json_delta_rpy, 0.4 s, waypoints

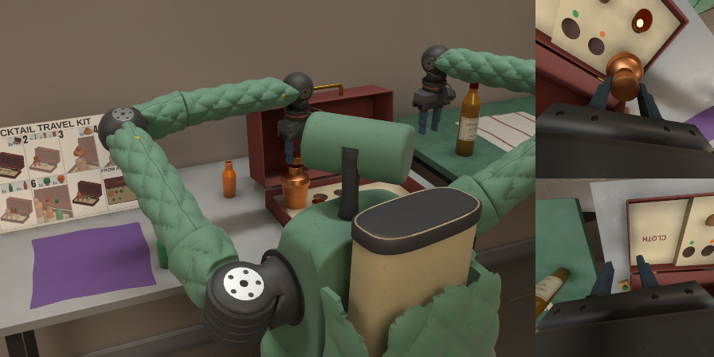R 453 -636 240, 0 0 -100, 0 100 0, 40. L 581 -245 192, 0 0 -100, -22 98 0, 44. Base. Camera -773 709 956, 75 -48 -45, -53 -84 0

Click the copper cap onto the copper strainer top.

{"right": {"position": {"x": 0.1, "y": 0.0, "z": 0.0}}, "left": {"position": {"x": 1.1, "y": 0.4, "z": -5.1}, "grip": 0.31}, "base": {"forward": 0.0, "left": 0.1, "turn_left": 0.0}}
